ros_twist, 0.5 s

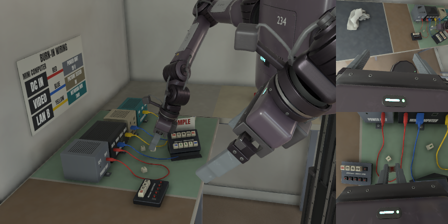R 391 -327 101, 42 -10 -90, -28 -96 -2, 16. L 362 328 450, 44 -52 -73, -63 -76 16, 110. Base. Camera 506 729 687, -15 -90 -40, -98 18 -3

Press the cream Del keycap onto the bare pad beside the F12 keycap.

right_twist: {linear: {x: 0.032, y: 0.108, z: -0.011}, angular: {x: -0.14, y: 0.20, z: 1.49}}
right_gripper: {position: 0.000}
left_twist: {linear: {x: 0.001, y: 0.001, z: 0.000}, angular: {x: 0.00, y: 0.00, z: 0.00}}
left_gripper: {position: 0.110}
cmd_vel: {linear: {x: 0.000, y: 0.000}, angular: {z: 0.000}}
